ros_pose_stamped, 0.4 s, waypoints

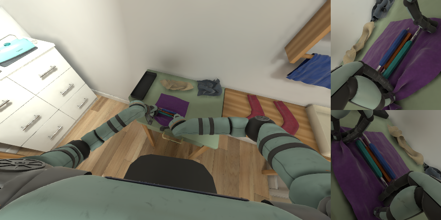R 392 -9 776, -3 1 -100, 100 -3 -3, 12, tips 12 27 105, 18 52 105, 3 52 105. L 438 133 772, -4 0 -100, -89 46 3, 0, tips 13 -35 103, 18 -46 104, 3 -47 103. Base. Camera 106 10 1401, 52 8 -85, 13 -99 -1
right_pose: {position: {x: 0.3923, y: -0.0085, z: 0.7756}, orientation: {x: -0.718, y: -0.696, z: 0.010, w: 0.013}}
right_gripper: {position: 0.0122}
right_thumb: {thumb_x: 0.0124, thumb_y: 0.0271, thumb_z: 0.1048}
right_index: {index_x: 0.0175, index_y: 0.0517, index_z: 0.1053}
right_middle: {middle_x: 0.0032, middle_y: 0.0521, middle_z: 0.1053}
left_pose: {position: {x: 0.4383, y: 0.1327, z: 0.7721}, orientation: {x: 0.519, y: -0.855, z: -0.011, w: 0.014}}
left_gripper: {position: 0.0000}
left_thumb: {thumb_x: 0.0133, thumb_y: -0.0351, thumb_z: 0.1029}
left_index: {index_x: 0.0179, index_y: -0.0463, index_z: 0.1043}
left_middle: {middle_x: 0.0035, middle_y: -0.0465, middle_z: 0.1035}
base: {forward: 0.0000, left: 0.0000, turn_left: 0.000}

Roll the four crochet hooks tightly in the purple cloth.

right_pose: {position: {x: 0.3926, y: 0.0022, z: 0.7768}, orientation: {x: -0.706, y: -0.708, z: 0.011, w: 0.014}}
right_gripper: {position: 0.0374}
right_thumb: {thumb_x: 0.0124, thumb_y: 0.0141, thumb_z: 0.1048}
right_index: {index_x: 0.0175, index_y: 0.0638, index_z: 0.1053}
right_middle: {middle_x: 0.0032, middle_y: 0.0642, middle_z: 0.1053}
left_pose: {position: {x: 0.4382, y: 0.1327, z: 0.7718}, orientation: {x: 0.519, y: -0.855, z: -0.011, w: 0.014}}
left_thumb: {thumb_x: 0.0141, thumb_y: -0.0435, thumb_z: 0.0995}
left_index: {index_x: 0.0173, index_y: -0.0404, index_z: 0.1022}
left_middle: {middle_x: 0.0035, middle_y: -0.0459, middle_z: 0.1035}
